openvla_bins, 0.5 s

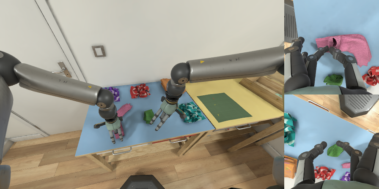R 144 136 566, 0 73 69, -79 42 -44, 24, tips 0 -22 145, 23 102 129, 0 20 147, -23 102 129. L -168 218 610, -6 62 78, -30 -76 58, 0, tips 0 1 143, 23 -78 145, 0 -12 150, -23 -77 145. Base. Camera 1413, 0 -73 -69

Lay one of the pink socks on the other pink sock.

128 128 128 128 128 128 50 128 128 128 128 128 128 128 128 128 128 128 128 134 138 132 138 126 133 0 128 128 128 128 128 128 128 128 128 128 128 128 128 128 128
